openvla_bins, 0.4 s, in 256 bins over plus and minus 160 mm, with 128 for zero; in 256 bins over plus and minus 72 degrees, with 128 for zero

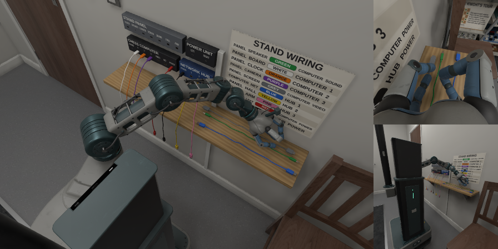R 373 61 1021, 73 61 32, -67 73 14, 23, tips 0 -14 157, 21 0 125, 0 28 158, -28 0 158. Base. Camera 1693, 0 -61 -80

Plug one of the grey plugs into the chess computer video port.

138 134 139 128 127 127 36 128 128 128 128 128 128 128 128 128 128 128 128 128 128 128
